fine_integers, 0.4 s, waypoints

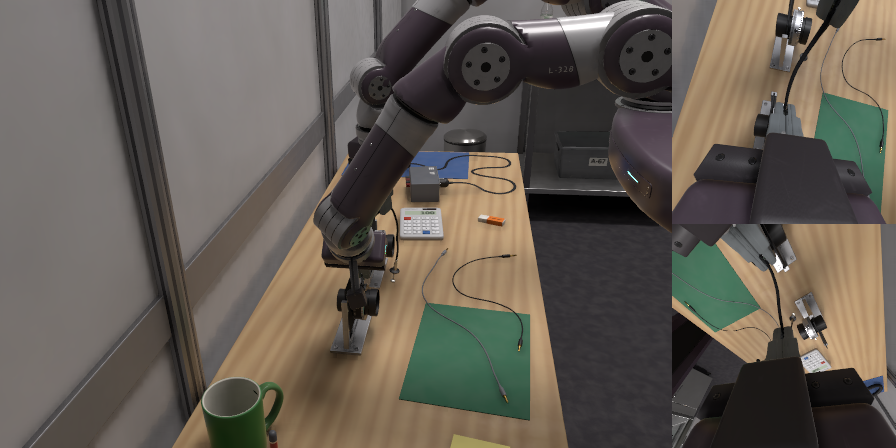R 526 -30 205, -3 -10 -99, 93 -38 1, 3. L 551 59 125, 1 -68 -73, -100 0 -1, 4. Base. Camera 397 925 632, 20 -88 -43, -98 -20 -5
52643,-3047,20526,25552,17168,-1236,286,55060,5890,12504,17886,-17929,7133,431,0,0,0

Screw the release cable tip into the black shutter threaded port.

52675,-3052,20508,25554,17170,-1234,0,55044,6011,12575,17881,-17930,7143,1931,16,-9,-5
